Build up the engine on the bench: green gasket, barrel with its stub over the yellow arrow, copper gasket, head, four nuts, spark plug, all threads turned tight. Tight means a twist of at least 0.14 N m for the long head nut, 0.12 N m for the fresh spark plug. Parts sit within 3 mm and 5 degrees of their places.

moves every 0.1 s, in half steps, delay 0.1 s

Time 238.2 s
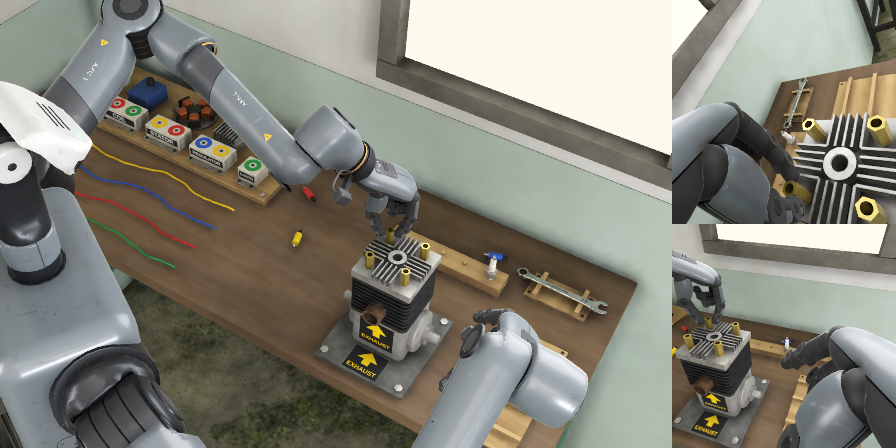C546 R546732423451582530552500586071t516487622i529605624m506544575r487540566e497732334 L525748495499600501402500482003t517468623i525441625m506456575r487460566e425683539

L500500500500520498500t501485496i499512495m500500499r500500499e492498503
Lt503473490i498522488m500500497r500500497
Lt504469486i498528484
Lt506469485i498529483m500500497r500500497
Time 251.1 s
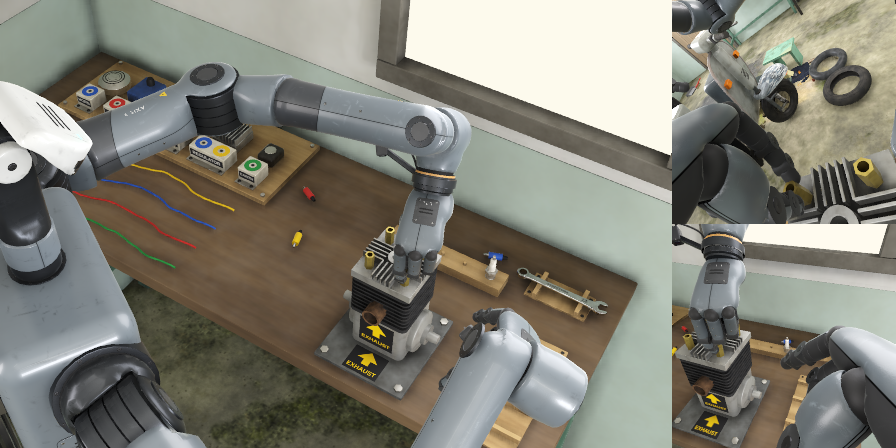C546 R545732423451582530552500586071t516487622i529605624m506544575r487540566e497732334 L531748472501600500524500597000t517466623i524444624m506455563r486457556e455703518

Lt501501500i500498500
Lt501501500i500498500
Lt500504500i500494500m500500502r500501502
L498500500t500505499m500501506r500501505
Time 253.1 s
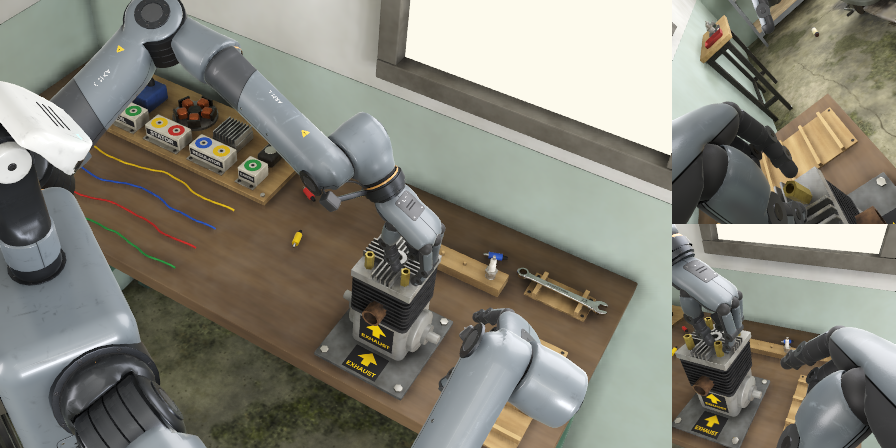C546 R545732423451582530552500586071t516487622i529605624m506544575r487540566e497732334 L530748473500600501411499545010t517473623i525435625m506457575r487460567e435682532

L498500500500422500500
L498500500500422500500
L500500500500428498500e521480466
L500500500500456498500
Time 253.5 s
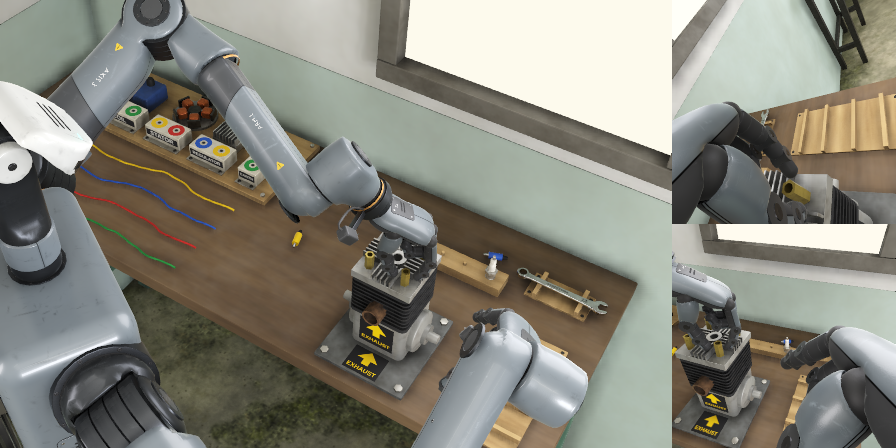C546 R546732423451582530552500586071t516487622i529605624m506544575r487540566e497732334 L530748473499600500401499488010t517473623i525435625m506457575r487460567e437676527

L500498498500484500500
hold
hold
hold
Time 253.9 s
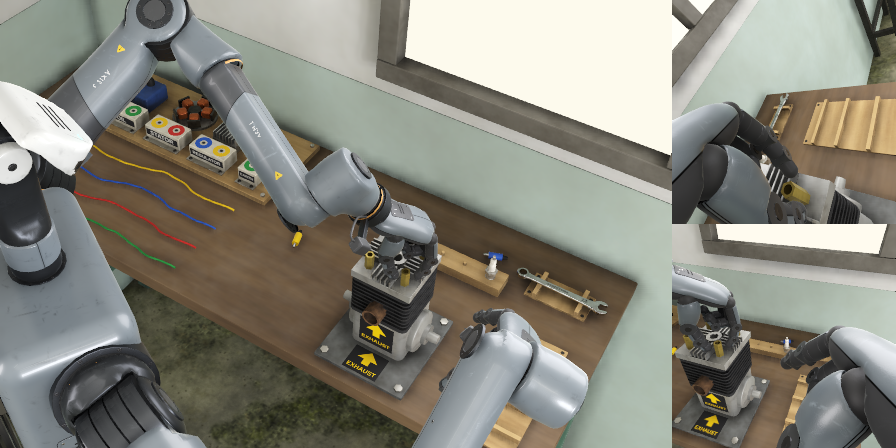C546 R546732423451582530552500586071t516487622i529605624m506544575r487540566e497732334 L530748473500600500403500475010t517473623i525435625m506457575r487460567e439674523

L500500502500502500500t500496500i500503500
L500502504i500504500
Lt500496500i500504500
Lt500496500i500504500
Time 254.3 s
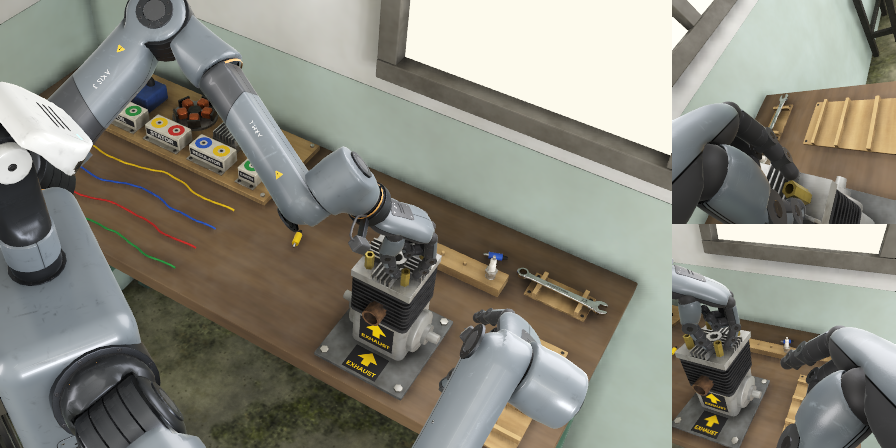C546 R546732423451582530552500586071t516487622i529605624m506544575r487540566e497732334 L530748474500600500403500476006t517469623i525438625m506457575r487460567e439674524

Lt500496500i500504500
Lt500501500i500504500
L500500500500502500500i499505500
L500500500500514500500t501488496i499510496m500500499r500500499
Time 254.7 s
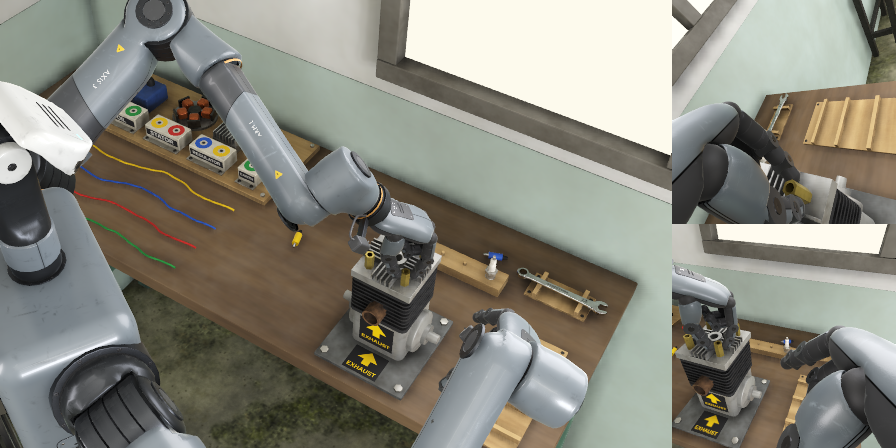C546 R546732423451582530552500586071t516487622i529605624m506544575r487540566e497732334 L530748474500600500403500476003t517468624i525442625m506457575r487460567e438674524

L500500500500528500500t503474491i498522489m500500497r500500497
L500498500500522500500t504468486i498528483
L500498502t504475490i498522488m500500497r500500497
Lt505478491i498521489m500500497r500500497
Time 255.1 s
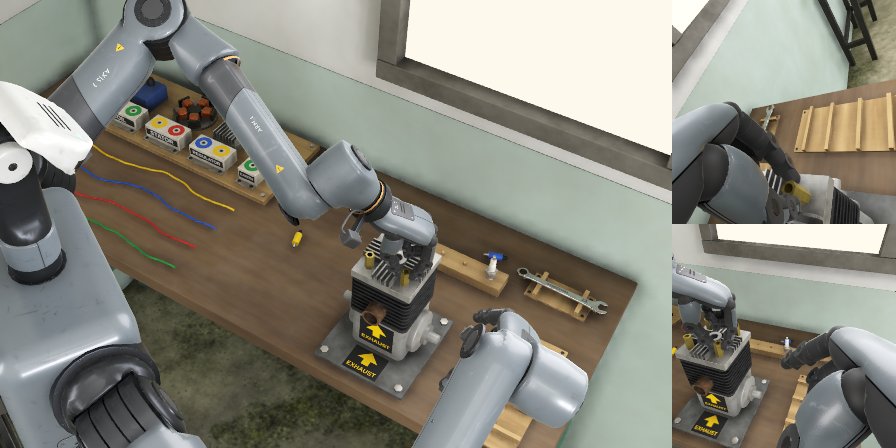C546 R546732423451582530552500586071t516487622i529605624m506544575r487540566e497732334 L530748473500600500401500490000t514465623i524444624m506456572r487460564e437675526

Lt508474489i498524487m500500497r500500497
Lt509471487i498527485m500500497r500500497
L500498502500506500500t509467484i498531481m500500497r500500497
L500498502500526500500m500500497
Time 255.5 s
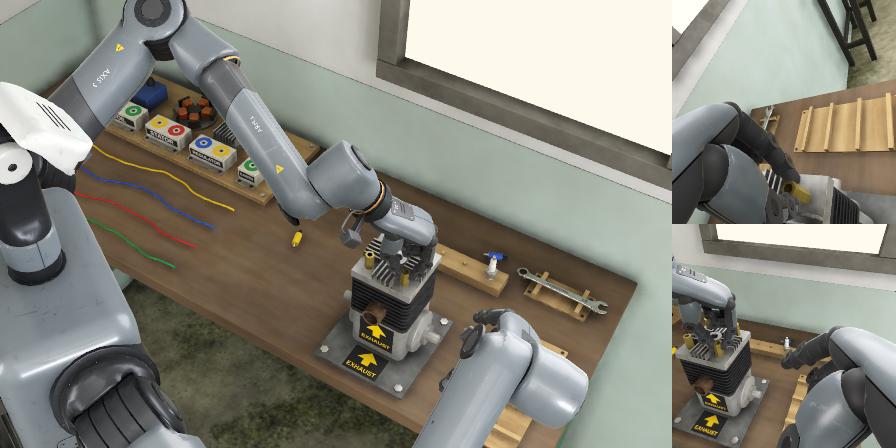C546 R546732423451582530552500586071t516487622i529605624m506544575r487540566e497732334 L530748473500600501400500491000t514465623i524444624m506456568r487460560e437675526

L500498502498542500500m500500497r500499498
L500498502498548498500t510467484e487506515
L502496502500544498500
L502496502500526500500m500499499r500499499
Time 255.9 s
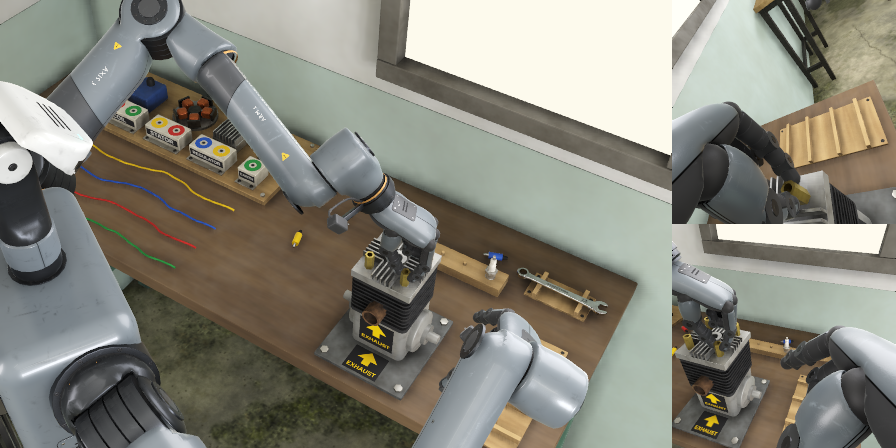C546 R546732423451582530552500586071t516487622i529605624m506544575r487540566e497732334 L530749473500600500402500521000t514464623i524444624m506456565r487459558e435677529

hold
hold
hold
L500498500500520500500
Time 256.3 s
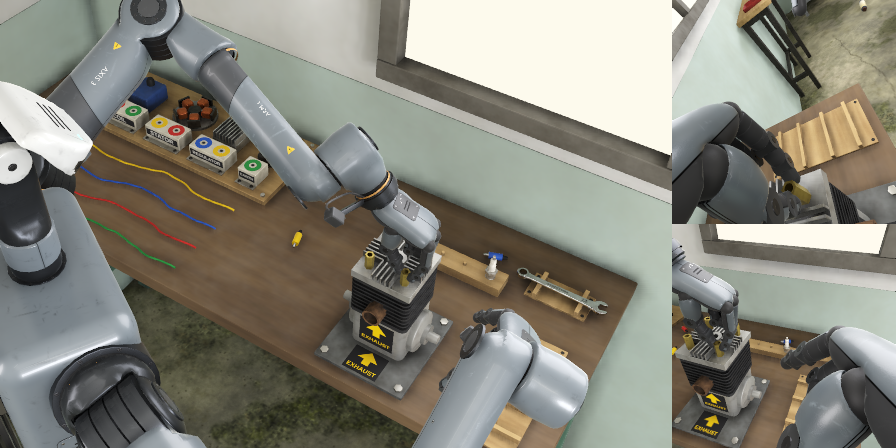C546 R546732423451582530552500586071t516487622i529605624m506544575r487540566e497732334 L530748473500600500404500527000t515465623i524444624m506455564r487458557e435677530

L500498500500540500500
L500498500500546500500
L500498500500544498500
L500498500500528498500
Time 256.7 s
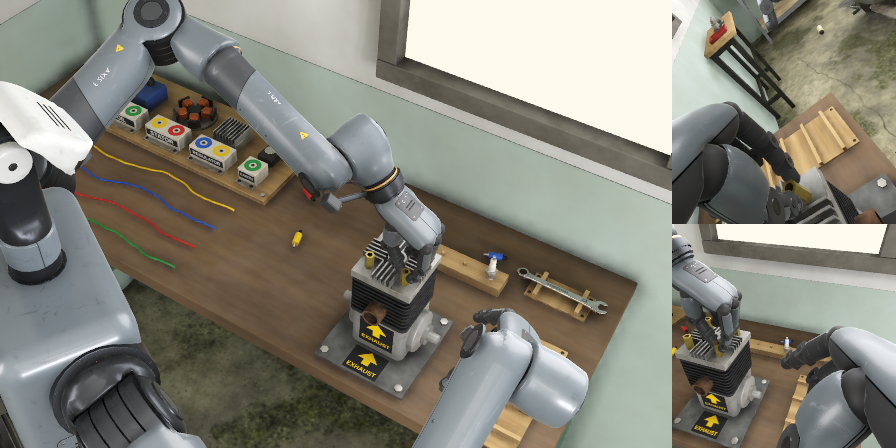C546 R546732423451582530552500586071t516487622i529605624m506544575r487540566e497732334 L530748473500600500413499549000t516465623i524444624m506455564r487458557e435681531

L500498500500510500500
hold
hold
L500498500500502500500
L500498498500510500500
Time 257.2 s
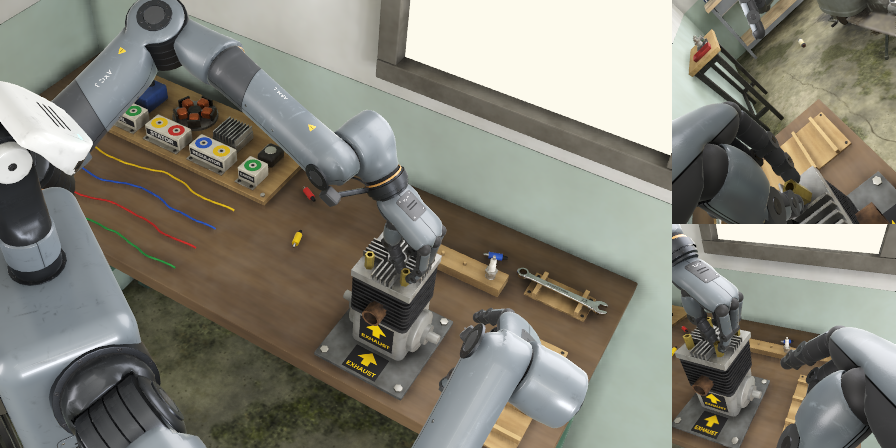C546 R546732423451582530552500586071t516487622i529605624m506544575r487540566e497732334 L530748473500600500419500559000t517465623i524444624m506455564r487458557e436684532

L500498498500518500500
L498498498498514500500
hold
L498498498500502500500
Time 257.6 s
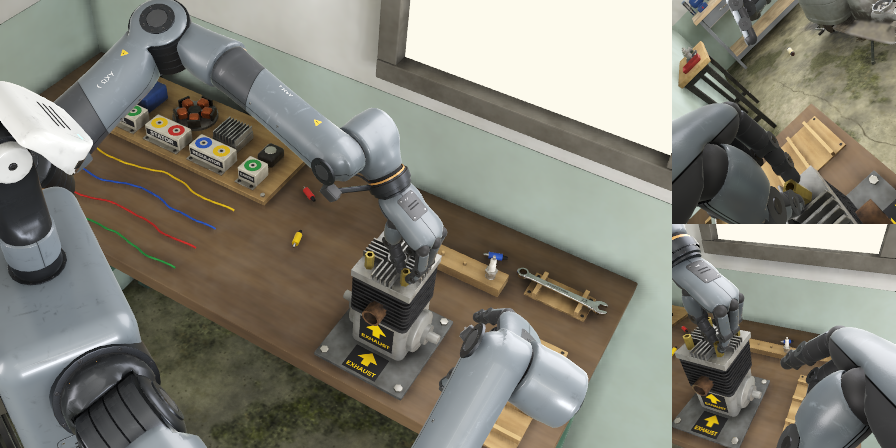C546 R546732423451582530552500586071t516487622i529605624m506544575r487540566e497732334 L530748473500600500424500565000t518465623i524443624m506455564r487458557e436686533

hold
Lt504472488i498526486r500499500
Lt501489497i499511496
Lt500501500i500499500r500501500
Lt500501500i500499500r500501500
Lt500501500i500499500
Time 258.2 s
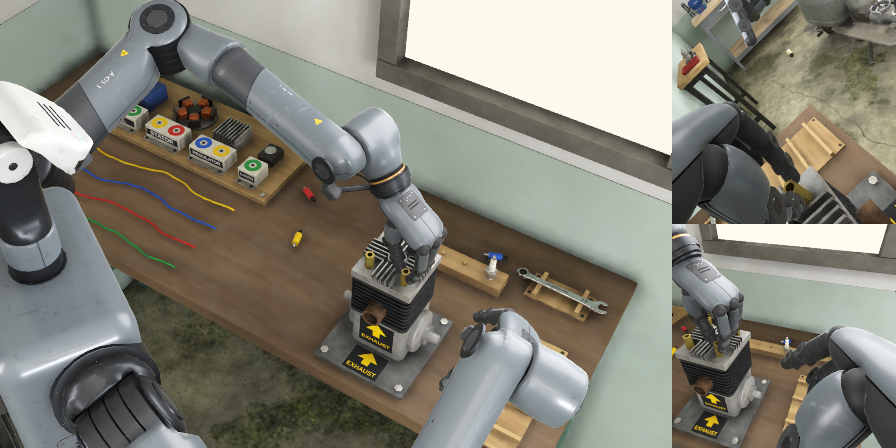C546 R546732423451582530552500586071t516487622i529605624m506544575r487540566e497732334 L530748473500600500424500566002t517467624i524442625m506455564r486458557e436686533

Lt500501500i500499500
Lt500504500i500495500m500500501r500500501
Lt500505500i500494500m500501505r500501505
Li500496500m500500506r500502506
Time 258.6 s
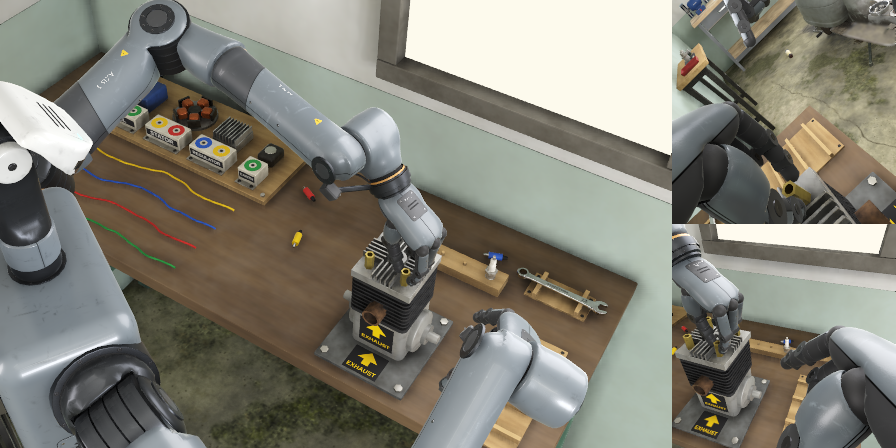C546 R546732423451582530552500586071t516487622i529605624m506544575r487540566e497732334 L530748473500600500425500566007t517471624i525438625m506455565r487458557e436686533

Lt500501500i500498500m500500506r500501506
Lm500500506r500500505
hold
L500498500m500500503r500500502
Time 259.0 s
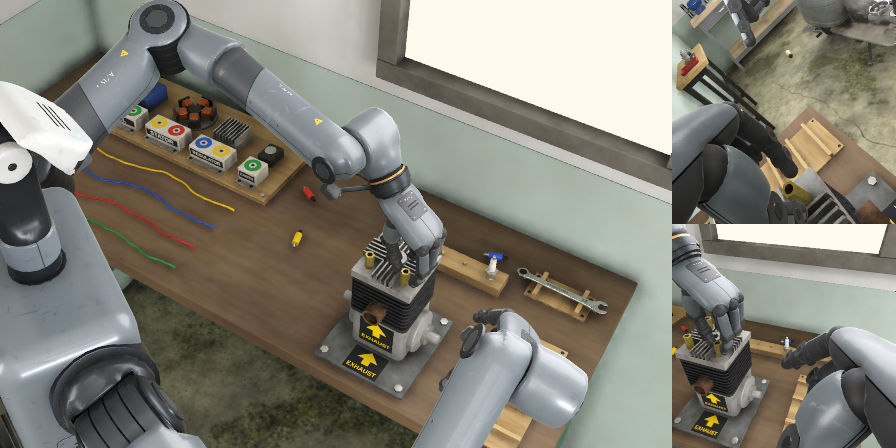C546 R546732423451582530552500586071t516487622i529605624m506544575r487540566e497732334 L530748473500600500425500566011t517473624i525435625m506456573r487460565e437686533

L500488502e498488496
L498476504500494500500
L495472516500472500500
L491480533502448500500
